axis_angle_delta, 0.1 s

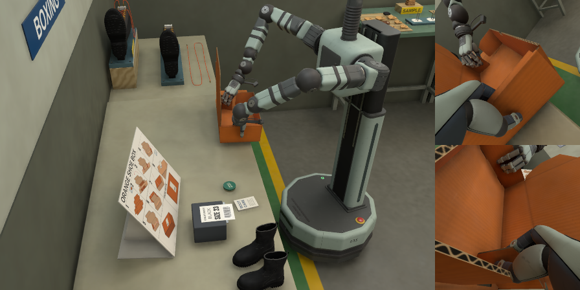R 487 -292 820, 34 -7 -94, 70 69 20, 0, tips 13 31 104, 18 40 105, 4 42 104, -10 45 101. L 538 -2 831, 0 0 -100, 27 96 0, 9, tips 17 -34 103, 21 -54 108, 4 -57 103, -11 -56 102. Base. Camera 1150 1420 1890, -27 -77 -58, -94 34 -1

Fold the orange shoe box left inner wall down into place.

right position: -0.2 -0.1 -0.9; rotation: -0.21 0.98 0.04 0.7; thumb: 0.8 2.4 -1.1; index: -0.2 -1.9 -1.0; middle: 0.0 -0.6 -0.3; ring: 0.0 -0.1 0.0
left position: 0.1 0.0 -0.5; rotation: 0.52 0.54 0.66 0.1; gripper: 0.0; thumb: 0.3 -2.5 -1.4; index: -0.5 2.8 -1.0; middle: 0.0 0.1 0.0; ring: 0.1 0.4 -0.1
base: 0.0 0.0 0.0
